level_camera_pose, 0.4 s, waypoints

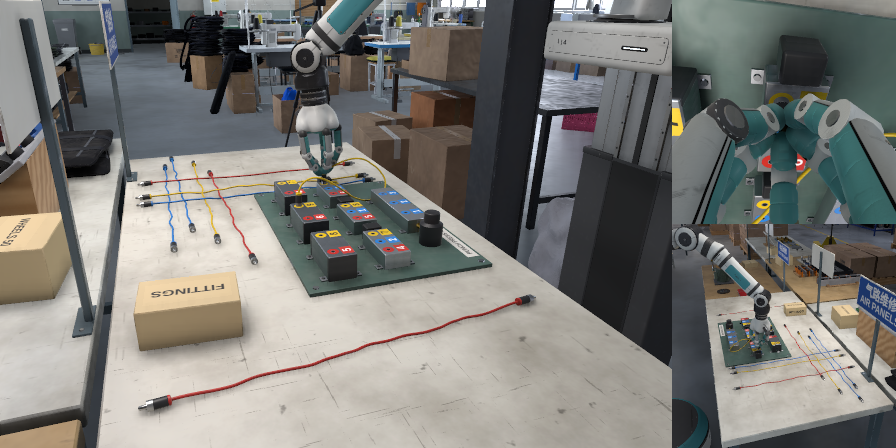R -30 360 1195, 12 99 -7, 88 -14 -46, 3, tips 0 -11 147, 13 -5 148, 6 7 146, -5 7 146, -12 -4 148. Base. Camera 437, 0 39 92, 100 0 0
R492590549512599493588486454003t500500500i500500500m500500500r500500500l500500500 B500500500

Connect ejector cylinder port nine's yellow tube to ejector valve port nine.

R493592549513599494588486454003t500502499i498501499m494502500r505503500l502501499
